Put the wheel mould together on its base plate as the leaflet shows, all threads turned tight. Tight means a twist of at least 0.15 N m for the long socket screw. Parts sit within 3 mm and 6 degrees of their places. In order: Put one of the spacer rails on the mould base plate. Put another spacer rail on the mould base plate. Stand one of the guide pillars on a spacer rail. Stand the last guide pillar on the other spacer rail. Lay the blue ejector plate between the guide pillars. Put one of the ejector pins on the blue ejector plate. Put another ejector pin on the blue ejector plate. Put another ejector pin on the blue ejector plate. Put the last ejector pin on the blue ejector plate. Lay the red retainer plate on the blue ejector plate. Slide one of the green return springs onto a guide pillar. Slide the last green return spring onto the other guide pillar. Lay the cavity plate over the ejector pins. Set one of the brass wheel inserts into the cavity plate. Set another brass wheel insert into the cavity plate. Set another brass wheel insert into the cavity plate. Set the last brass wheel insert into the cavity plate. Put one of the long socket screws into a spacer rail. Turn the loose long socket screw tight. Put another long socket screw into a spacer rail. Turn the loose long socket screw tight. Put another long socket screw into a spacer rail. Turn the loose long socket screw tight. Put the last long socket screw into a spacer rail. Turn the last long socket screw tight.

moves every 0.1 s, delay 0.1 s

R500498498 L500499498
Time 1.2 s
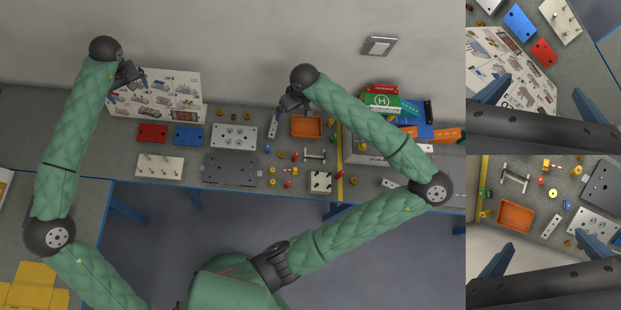C569 R551756387500600500415500448110e647728308 L409733391500600500415500448110e384701269

R500496498 L500497498
R500493499e498494505 L500493498e503499508
R499487499e498488505 L500486498e503492508
R499480498e498481505 L500480498e503485508
R500476498e498478504 L499476498e503483508
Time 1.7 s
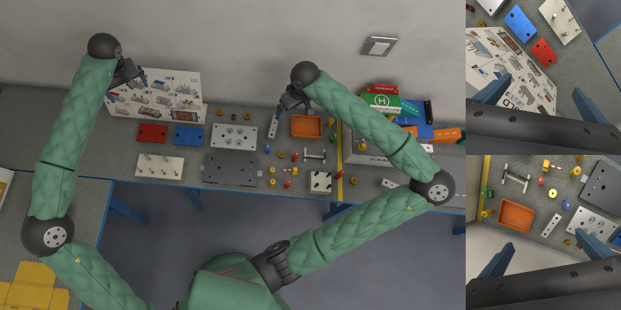C569 R551753388500600500415500448110e646725308 L410730391500600500415500448110e384699269

R500472498e497475504 L499472498e504482509
R500470499e496474504 L499471499e505482509
R499473499e497476504 L500474499e505482509
R500477498e498478505 L500477498e503483508
R500477498e498478504 L500477498e503482508
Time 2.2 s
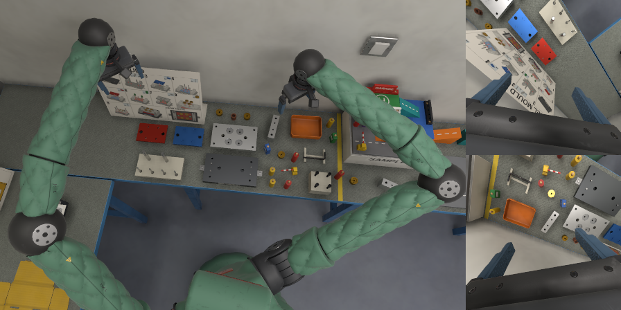C569 R551740387500600500415500448110e646713308 L410717391500600500415500448110e384687269

R500476498e498478504 L499477498e503483508
R499475498e497477505 L499476498e504483508
R499476499e497477505 L499475498e504483509
R500478499e498479505 L500477498e503483509
R500477498e498479505 L500477498e503483509
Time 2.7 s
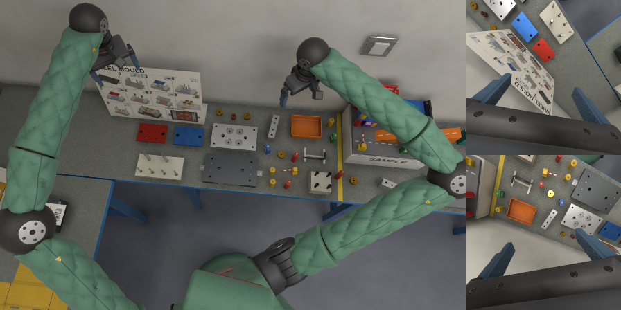C569 R551728387500600500415500448110e646701308 L409705391500600500415500448110e384676269

R500476498e498477504 L500477499e503482508
R499476498e497477504 L500477498e503482508
R499476498e497477505 L499476498e504483509
R500476498e497477505 L499476498e504483509
R500477498e497478505 L500477498e504483509
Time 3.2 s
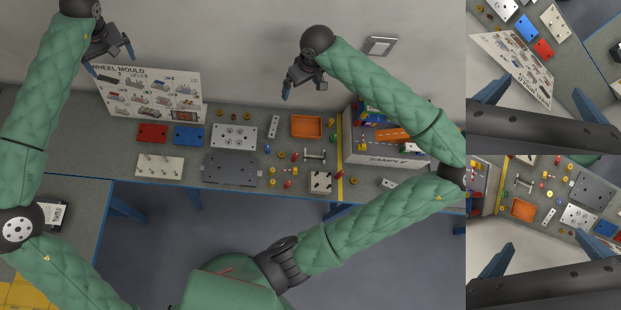C569 R551716387500600500415500448110e646690308 L409693391500600500415500448110e384664269

R500479499e498479505 L500479498e503483508
R500483499e499482506 L500483498e501484508
R500489498e499488506 L499490498e501491508
hold
hold
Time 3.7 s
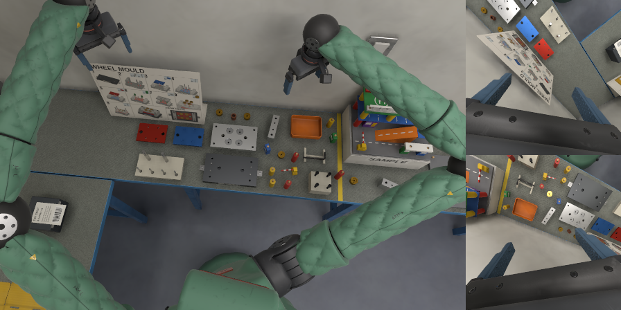C569 R552709387500600500415500448110e647680308 L410686391500600500415500448110e383653269

hold
L500497498
hold
B499500498
B496502489
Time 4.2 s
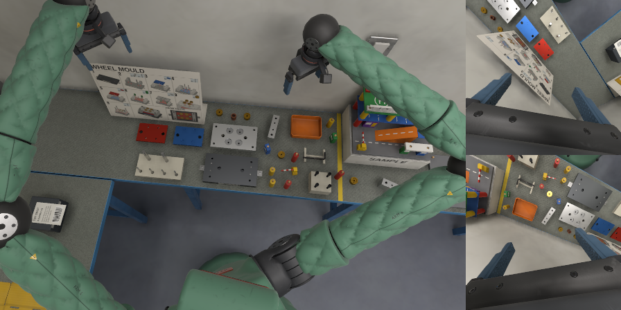C569 R552709387500600500414500448110e647680308 L410686392500600500414500448110e384653269

B491504475
B486506461
B481508449
B477510438
B474512429
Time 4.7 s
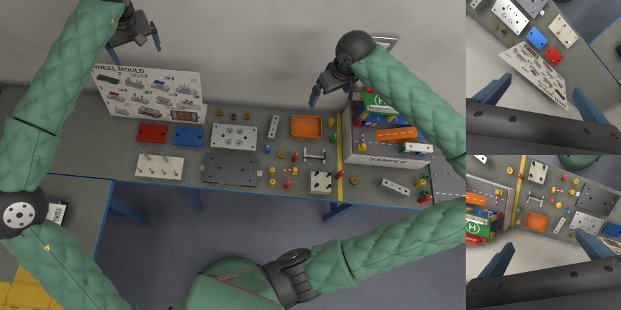C569 R575709372500600500409500459110e658681286 L435686394500600500409500460110e391653274

R498498499 B473513425
B473513423
B473513424
B475511430
B478510440
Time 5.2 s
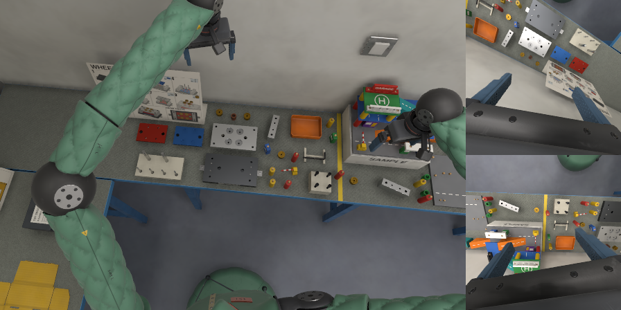C569 R615709332499600500401499485110e672680228 L486686390500600500401500485110e412653286

B481508449
B487505465
B492503478
hold
hold
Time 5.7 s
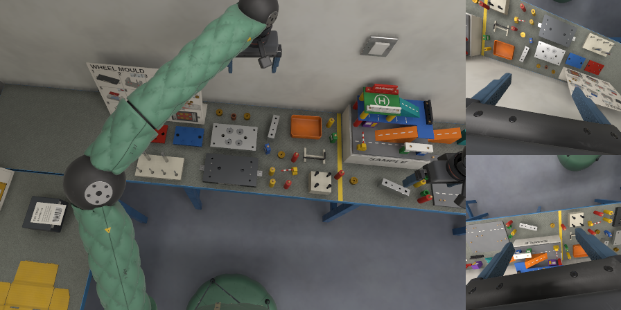C569 R632709307500600500400500499110e674680192 L512686383500600500400500499110e427654290

hold
hold
hold
R499498497 L499498497 B500500500
R499499499
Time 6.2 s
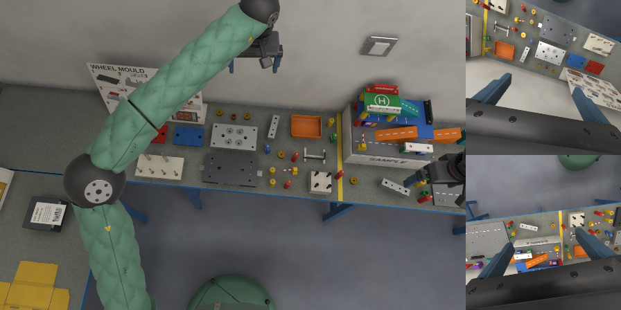C569 R632709307500600500400500499110e674680191 L512686383500600500400500499110e427653290

R501500499
R502500498
R504501497
R505501495501500501500e502504501
R507502495e503505499
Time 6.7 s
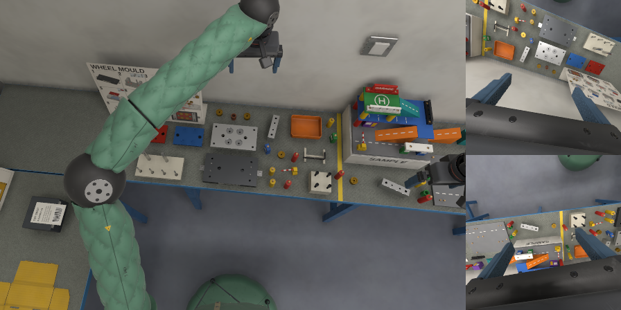C569 R634710307499600500400499499110e675681190 L512686383500600500400500499110e427654290

R508502494501499501500e504507499
R509504494e505508500
R510505494500499501500e505509499
R510506494500499501500e505510499
R511508493500499501500e506513498
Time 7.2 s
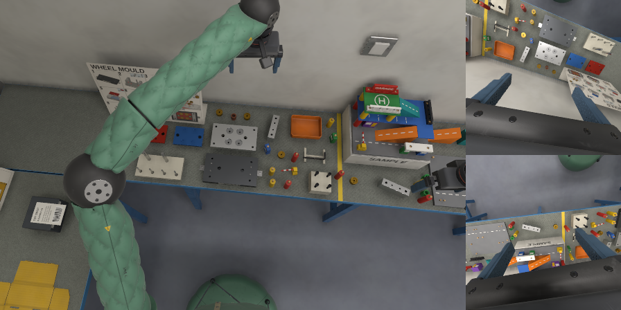C569 R639713305497600501400497497110e677685187 L512686383500600500400500499110e427653290

R512508493501499501500e507514497
R513509493501498502500e508516497
R513510493501498502500e508517497
R513512493500498502500e508518498
R512513493500498501500e508518498
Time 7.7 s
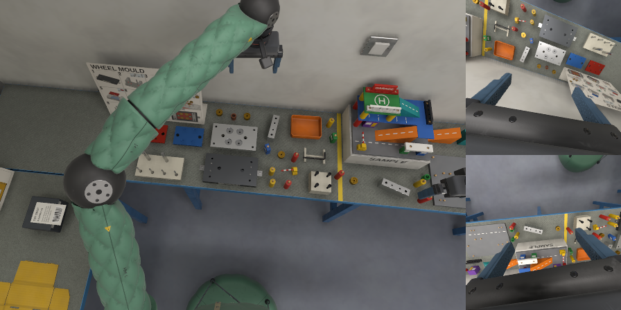C569 R646718302494600502400494494110e680694182 L512686383500600500400500499110e427654290

R511514494501497501500e509520499
R511515494501496502500e509522499
R511515495501496502500e509524501
R509517496501496502500e509525503
R508518497500496502500e510526504
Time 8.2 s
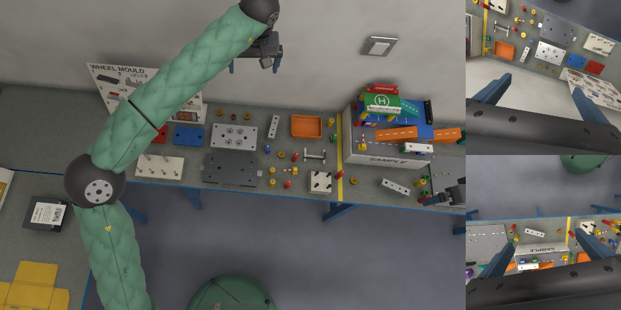C569 R652727299490599503401490488110e684704179 L512686383500600500400500499110e427654290

R507519498500495502500e510527505
R505519499501495502500e509527507
R504519500501494502500e509529509
R502519501501494502500e508527510
R500520503501493502500e508528513
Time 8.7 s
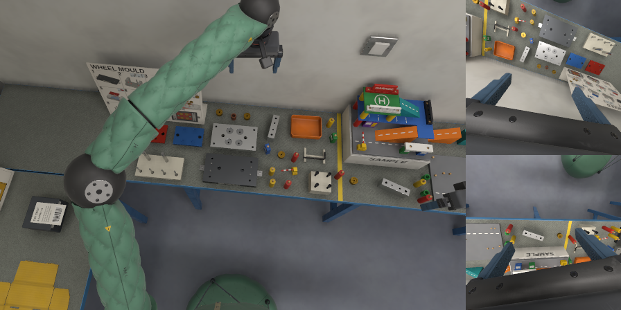C569 R656739300485599503404486478110e689719179 L512686383500600500400500499110e427654290

R499520504501493502500e508529514
R497519505501492501500e508530516
R495519506501492501500e507528516
R493518507501491501500e506526519
R492516508501492501500e505524520
